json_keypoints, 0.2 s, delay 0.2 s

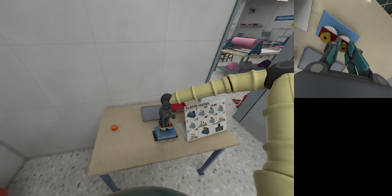R 651 -156 162, 0 0 -100, -43 90 0, 22. Camera 137 -4 783, 81 -3 -59, -4 -100 0
{"arm": {"points": [650.9, -156.4, 281.7, 660.3, -175.5, 161.8, 642.4, -137.5, 161.7]}}

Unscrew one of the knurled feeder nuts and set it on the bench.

{"arm": {"points": [651.2, -156.0, 281.5, 659.5, -169.7, 161.5, 643.6, -142.2, 161.4]}}
